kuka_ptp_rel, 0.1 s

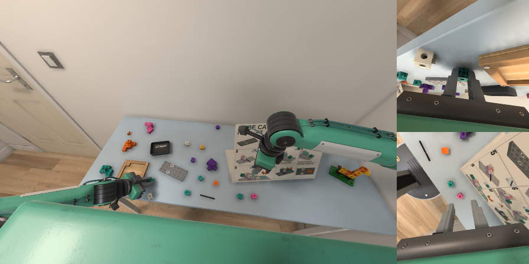R joints 74 50 -82 136 80 -94 14, 391 -177 1005, 0 0 -100, 94 -34 0, 32. L joints -1 74 -55 127 5 -24 43, 365 270 798, 52 -45 -73, 67 74 2, 19. Torso joints 701. Base. Head 6 50. Camera 130 9 1487, 64 7 -77, 11 -99 0

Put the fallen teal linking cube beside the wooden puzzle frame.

L: GRIP(36.7)
